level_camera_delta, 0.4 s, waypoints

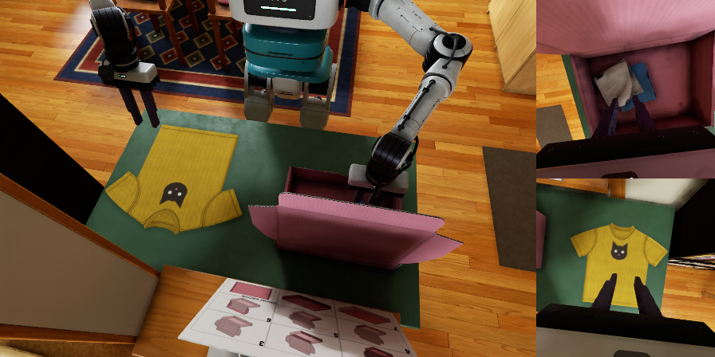R -368 652 555, -5 98 -20, -98 0 22, 40. L 223 792 344, -1 100 -4, -98 0 22, 33. Base. Camera 903, -4 87 49, 100 5 0

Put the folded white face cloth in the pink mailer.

R500500500 L500505510499511496495
